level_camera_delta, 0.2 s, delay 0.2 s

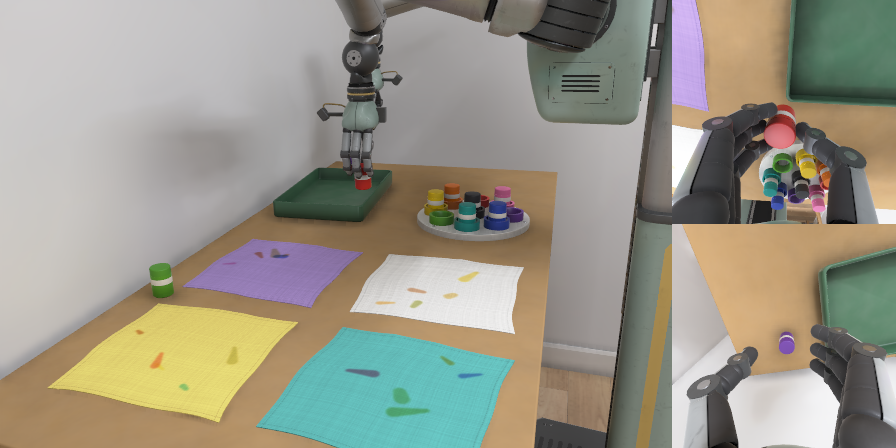R 90 283 1712, 0 100 0, -44 1 -90, 61, tips 0 -40 145, 23 39 147, 0 38 147, -23 38 147. L 46 313 1277, -1 100 0, 31 1 95, 30, tips 0 21 144, 23 -16 145, 0 -27 147, -23 -17 145. Base. Camera 443, -1 33 95, 100 4 0

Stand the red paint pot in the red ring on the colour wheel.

R500500500500500500501t500500500i500501500m500500500r500500500 L580500521500501499485t500491497i500500500m500514497r500501500
